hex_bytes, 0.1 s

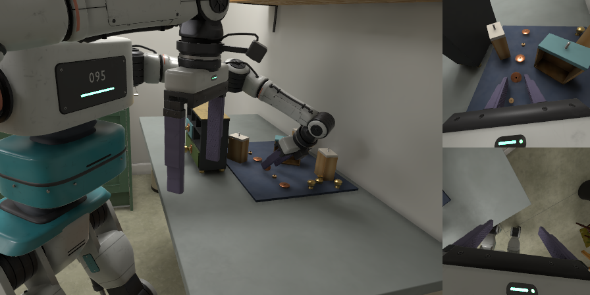R -28 237 517, 0 100 0, -38 0 -92, 128. L 198 458 1066, -40 73 56, 82 0 58, 45. Base. Camera 497, 2 36 93, 100 -6 0

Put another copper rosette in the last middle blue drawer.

80080080080080080000080180081E800800800A53800800800
